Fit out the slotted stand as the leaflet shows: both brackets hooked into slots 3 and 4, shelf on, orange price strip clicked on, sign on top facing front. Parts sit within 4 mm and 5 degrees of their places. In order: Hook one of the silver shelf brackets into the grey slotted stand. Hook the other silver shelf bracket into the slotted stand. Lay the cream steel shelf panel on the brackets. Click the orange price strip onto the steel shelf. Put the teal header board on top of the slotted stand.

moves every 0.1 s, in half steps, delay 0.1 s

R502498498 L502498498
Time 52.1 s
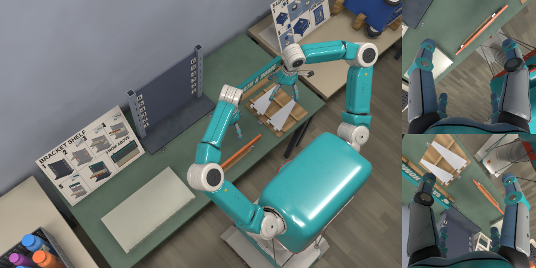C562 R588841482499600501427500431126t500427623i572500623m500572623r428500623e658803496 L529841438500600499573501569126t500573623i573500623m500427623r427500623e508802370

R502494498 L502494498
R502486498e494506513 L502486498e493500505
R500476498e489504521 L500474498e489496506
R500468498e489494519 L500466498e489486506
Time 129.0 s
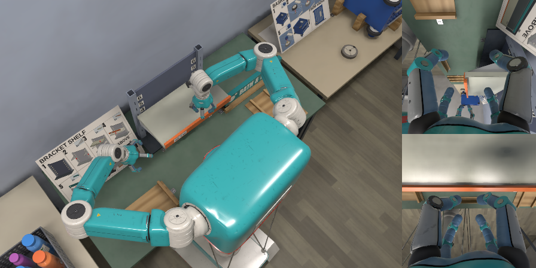C562 R506866470504600499600496494040t500474623i527500623m500526623r473500623e567820505 L441877420538587532407535514089t500551623i551500623m500449623r449500623e409807335

R540500546r487500500
R555502567500500502500i508500500
R567502583500500502500
R573502592500502502500
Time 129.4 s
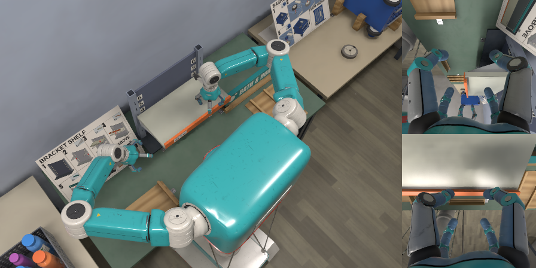C562 R517867484502600498600498494068t500459623i540500623m500541624r460500623e585816507 L441877420538587532407535514089t500551623i551500623m500449623r449500623e409807335

R575502594500502502500
R577502596501500504500
R575504596
R575510594500500502500
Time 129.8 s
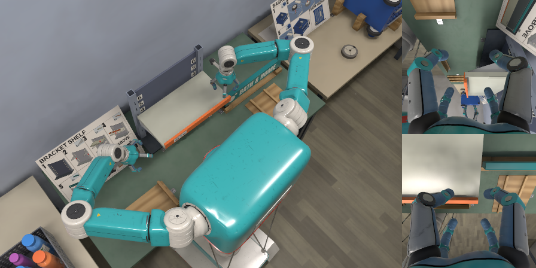C562 R531868503500600498600500493069t500459623i540500623m500541623r459500623e602811506 L441877420538587532407535514089t500551623i551500623m500449623r449500623e409807335

R571522591
R570536589500500502500
R566548587
R564558584502502502500
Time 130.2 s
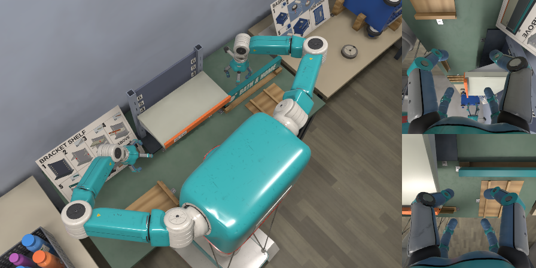C562 R547874523499600498600501493069t500459623i540500623m500541623r459500623e614806502 L441877420538587532407535514089t500551623i551500623m500449623r449500623e409807335

R562562584
R563564582502500502500
R558562573
R553562563
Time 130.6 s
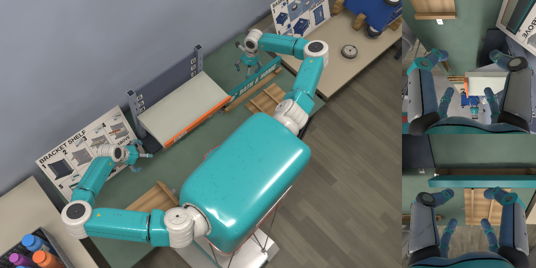C562 R560889541497600498600502492069t500459623i541500623m500541623r459500623e617810500 L441877420538587532407535514089t500551623i551500623m500449623r449500623e409807335

R546558547
R535550534
R523534520
R514520512
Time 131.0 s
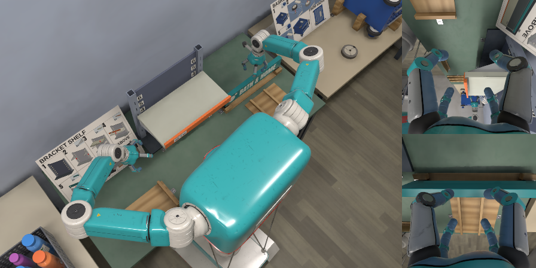C562 R569901551497600498600503492069t500459623i541500623m500541623r459500623e614818500 L441877420538587532407535514089t500551623i551500623m500449623r449500623e409807335

R507508505
hold
hold
hold
hold
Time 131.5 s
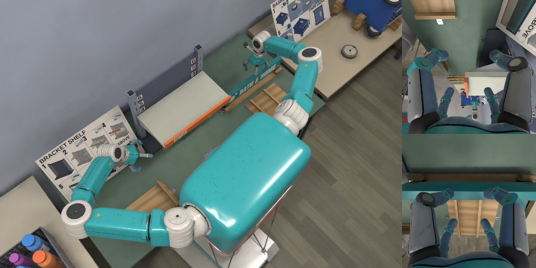C562 R570903552497600498600503492069t500459623i541500623m500541623r459500623e614820500 L441877420538587532407535514089t500551623i551500623m500449623r449500623e409807335

hold
R500496500
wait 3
R500512498
R500530498
R503546496500498502500
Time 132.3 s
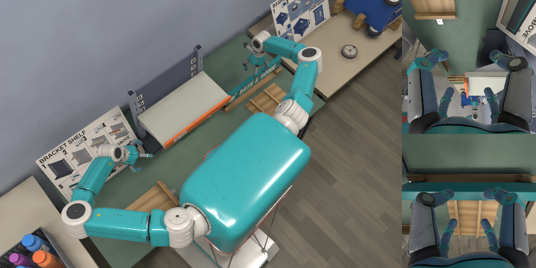C562 R570904552497600498600503492069t500459623i541500623m500541623r459500623e613821500 L441877420538587532407535514089t500551623i551500623m500449623r449500623e409807335

R503554496
R503552496
R500546498t500504500i496500500m500496500r504500500
R500538500t500512500i488500500m500488500r512500500
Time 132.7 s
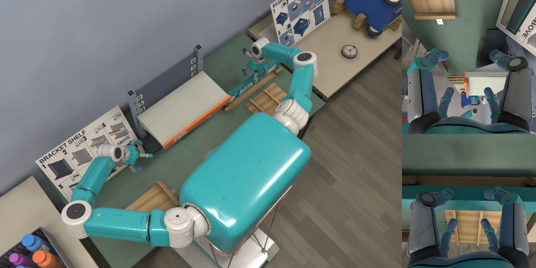C562 R570916551496600498600504493069t500459623i540500623m500541623r459500623e609830500 L441877420538587532407535514089t500551623i551500623m500449623r449500623e409807335

R500530500t500512500i488500500m500488500r512500500
R502520498t500513500i488500500m500487500r513500500
R502512498t500513500i488500500m500487500r513500500
R502508498t500511500i488500500m500487500r512500500
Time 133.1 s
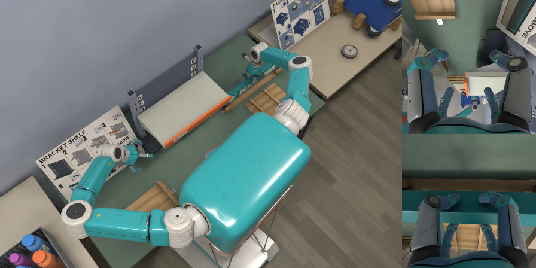C562 R570923551496600498600503493040t500474624i527500623m500528624r473500624e606833499 L441877420538587532407535514089t500551623i551500623m500449623r449500623e409807335

R500506500t500506497i491500497m500490496r510500496
Rt500518488i475500484m500473483r527500483
Rt500529478i462500469m500460467r540500467
Rt500531477i460500466m500459465r541500465
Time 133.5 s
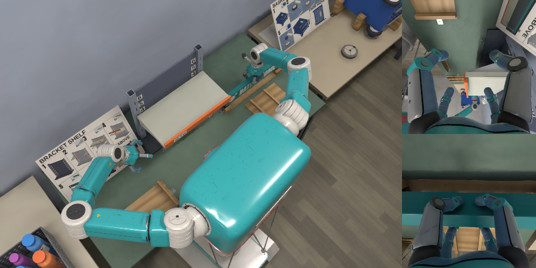C562 R570924551496600498600504493032t500478623i522500623m500523623r477500623e606834499 L441877420538587532407535514089t500551623i551500623m500449623r449500623e409807335

Rt500530479i461500468
hold
Rt500529480
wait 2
R500494498
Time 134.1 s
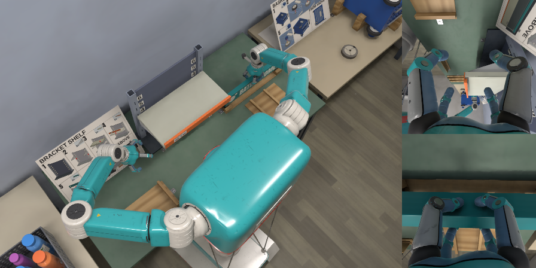C562 R570924551497600498600503493030t500479621i522500622m500522622r478500622e606834499 L441877420538587532407535514089t500551623i551500623m500449623r449500623e409807335

R500484498
R502468500
R502450500
R500430500
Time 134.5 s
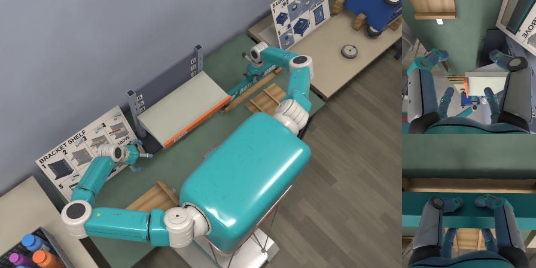C562 R570920551497600498600503493030t500479621i522500622m500522622r478500622e607832499 L441877420538587532407535514089t500551623i551500623m500449623r449500623e409807335

R498416500
R498402500498502500500
R498394500
R496388501
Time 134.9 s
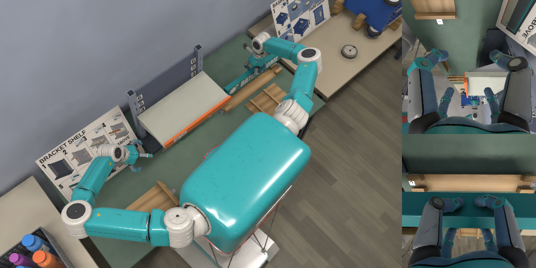C562 R570902551497600498600503492030t500479621i522500622m500522622r478500622e613821500 L441877420538587532407535514089t500551623i551500623m500449623r449500623e409807335

R496386501
R496386501
R494388501
R490390501
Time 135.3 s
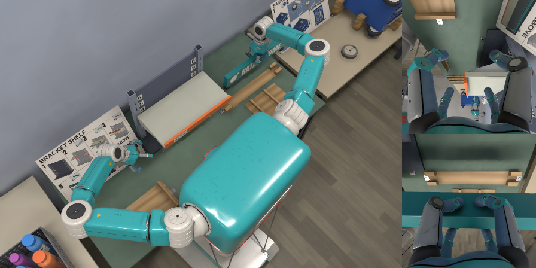C562 R568875552497600498600503492030t500479621i522500622m500522622r478500622e618806500 L441877420538587532407535514089t500551623i551500623m500449623r449500623e409807335

R484394496
R472404488
R457416477
R438432467
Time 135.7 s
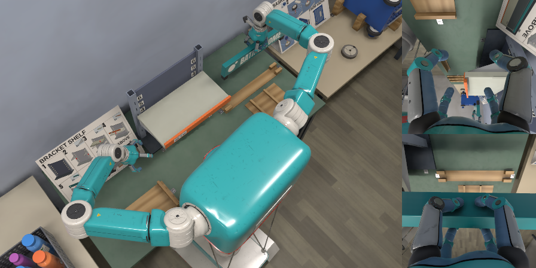C562 R564857550497600497600503492030t500479621i522500622m500522622r478500622e618800500 L441877420538587532407535514089t500551623i551500623m500449623r449500623e409807335

R423442458
R418446453
R416448451
R416448451
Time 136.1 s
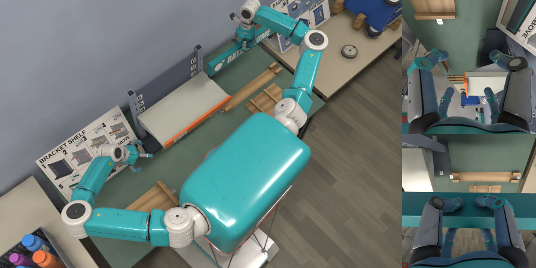C562 R547845542497600497600503492030t500479621i522500622m500522622r478500622e611799503 L441877420538587532407535514089t500551623i551500623m500449623r449500623e409807335

R416448451e437494519
R414448451500500500500e435490515
R414448451
R416450451e426486509
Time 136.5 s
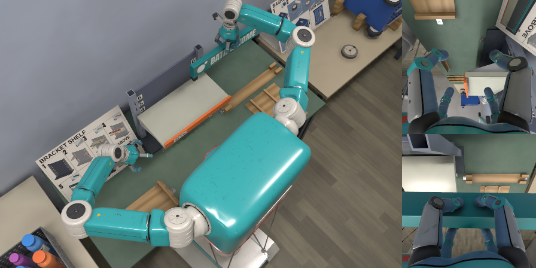C562 R528834531497600497600503492030t500479621i522500622m500522622r478500622e598798507 L441878420538587532407535514089t500551623i551500623m500449623r449500623e409807335

R414452451e424472505
R412460451e425466499
R410468450t500528481i460500467r541500465e416472496
R408476450e412482491
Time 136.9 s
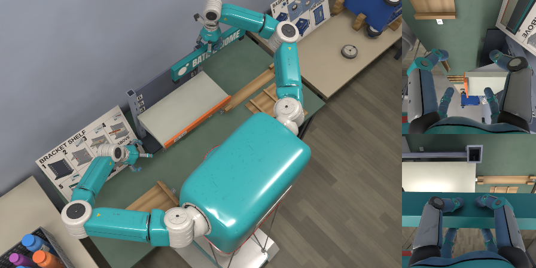C562 R509826521497600497600503492030t500479621i522500622m500522622r478500622e582793508 L441877420538587532407535514089t500551623i551500623m500449623r449500623e409807335

R406484450e411476485
R406486450e412478479
R406484452e409486472
R411488460e408492468
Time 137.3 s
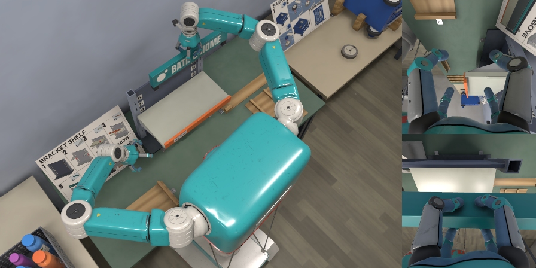C562 R488823510497600497600502492030t500479621i522500622m500522622r478500622e563788505 L441877420538587532407535514089t500551623i551500623m500449623r449500623e409807335

R417492472e416494463
R431492486
R446494496
R465496503
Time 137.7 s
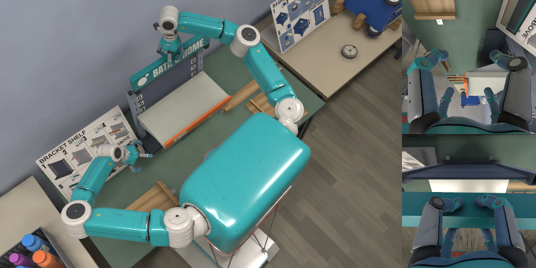C562 R470822506497600497600502493030t500479621i522500622m500522622r478500622e541786495 L441877420538587532407535514089t500551623i551500623m500449623r449500623e409807335

R481498503
R494494501
R498494498
hold
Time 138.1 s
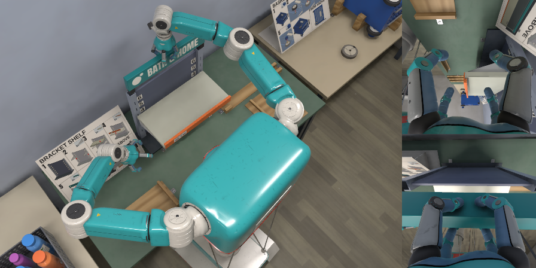C562 R467822506497600497600503493030t500479621i522500622m500522622r478500622e538786493 L441877420538587532407535514089t500551623i551500623m500449623r449500623e409807335

hold
hold
hold
R504496499
hold
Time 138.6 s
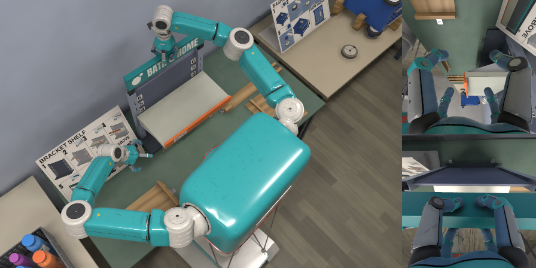C562 R467822506497600497600503493030t500479621i522500622m500522622r478500622e538786493 L441877420538587532407535514089t500551623i551500623m500449623r449500623e409807335

hold
R502494498t500528482m499459464
hold
hold
R498496500
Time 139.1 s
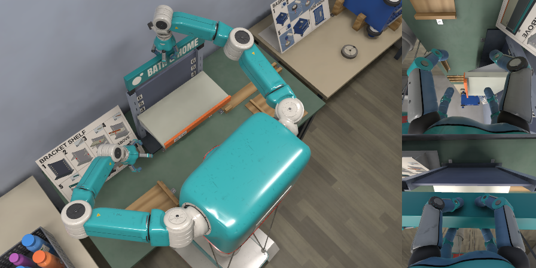C562 R467822507497600497600503493030t500479622i522500622m500522622r478500622e538786493 L441877420538587532407535514089t500551623i551500623m500449623r449500623e409807335

R493498503500500498500
R491500503
R491504503502498498500
R495510503
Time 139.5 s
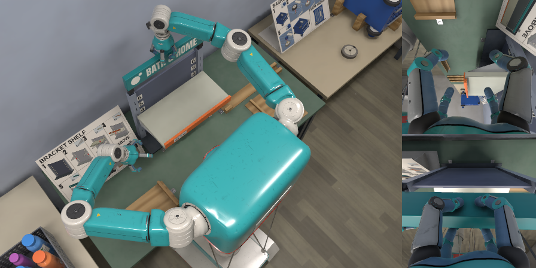C562 R465823507498600497600502493030t500479622i522500622m500522622r478500622e536786492 L441877420538587532407535514089t500551623i551500623m500449623r449500623e409807335

R500512500500500500500
R500516498
R500516498
R502518498
